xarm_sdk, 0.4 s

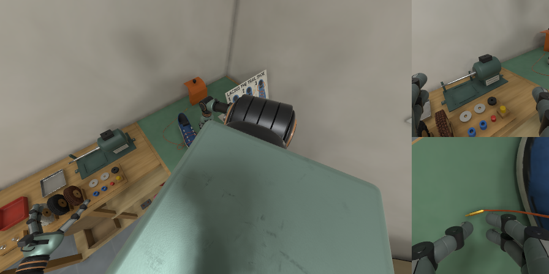R 348 -579 861, 0 1 -100, 75 66 1, 15, tips 0 -18 146, 12 14 147, -12 14 147. L 589 133 1075, 62 -76 -19, -78 -59 -20, 126, tips 0 75 145, 12 -74 147, -12 -74 147. Base. Head -62 57. Camera 85 -63 1649, 25 -48 -84, -89 -46 0
right.set_servo_cartesian([347.8, -578.7, 861.1, 179.4, -0.5, 131.3])
right.set_gripper_position(101)
right.move_thumb(0.0, -17.7, 145.9)
right.move_index(11.5, 14.4, 146.8)
right.move_middle(-11.5, 14.2, 146.7)
left.set_servo_cartesian([588.5, 133.1, 1075.0, -133.4, -73.7, -98.8])
left.set_gripper_position(850)
left.move_thumb(0.0, 75.1, 145.4)
left.move_index(11.5, -74.1, 146.5)
left.move_middle(-11.5, -74.1, 146.5)
base.move(0.0, 0.0, 0.0)
head.move(-62.4, 57.2)

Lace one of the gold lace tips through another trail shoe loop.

right.set_servo_cartesian([351.4, -574.3, 860.9, 180.0, 0.0, 175.5])
right.set_gripper_position(95)
right.move_thumb(0.0, -16.9, 146.0)
right.move_index(11.5, 14.7, 146.9)
right.move_middle(-11.5, 14.8, 146.9)
left.set_servo_cartesian([588.6, 133.1, 1074.9, -133.1, -73.7, -99.0])
base.move(-0.1, -0.1, 0.0)
head.move(-62.3, 57.2)
